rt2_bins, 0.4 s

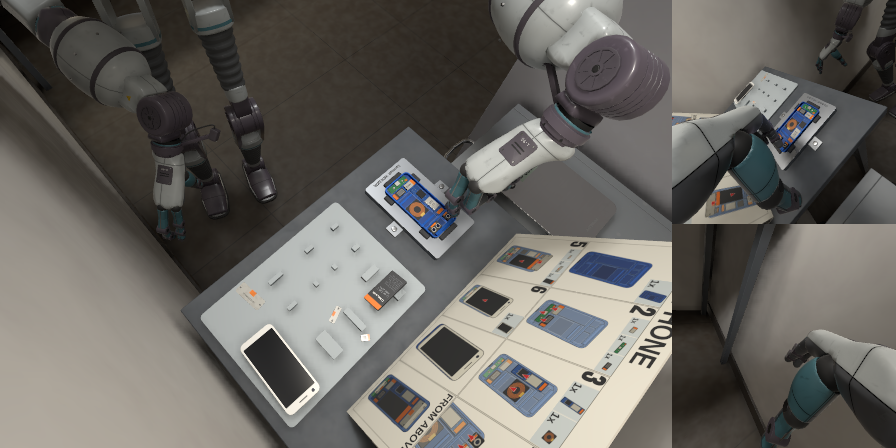R 338 -122 573, 1 1 -100, 82 -57 0, 119, tips 21 -14 152, 30 130 154, 6 130 154. L 664 392 897, 9 13 -99, -9 99 12, 53, tips 22 -8 153, 21 -108 155, 9 -55 93. Base. Camera 832 25 1482, -33 19 -93, 38 92 5

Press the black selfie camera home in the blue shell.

0 128 128 128 128 128 128 0 128 128 128 128 128 128 128 128 128 128 129 119 128 128 128 140 128 128 128 128 128 128 128 128 128 128 128 128
